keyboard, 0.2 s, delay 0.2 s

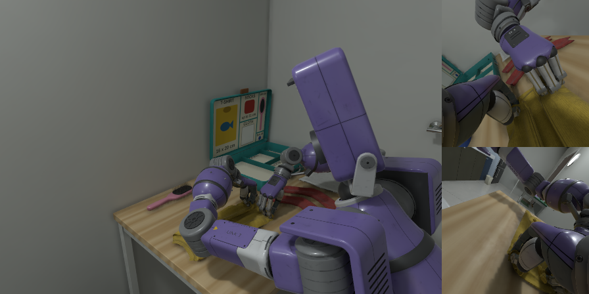R 169 566 881, -8 99 -7, -74 -11 -66, 0, tips 17 46 120, 21 59 125, 4 56 123, -12 56 121. L 91 564 946, 4 100 4, -74 5 -67, 0, tips 17 -46 120, 20 -60 125, 4 -58 124, -13 -57 122. Base. Camera 581, -1 33 94, 100 2 0

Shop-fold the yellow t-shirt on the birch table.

R> thumb 0 1 -1 index 0 -1 0 middle 0 -1 -1 ring 0 -1 0 L> thumb 0 -2 -1 index 0 1 0 middle 0 1 0
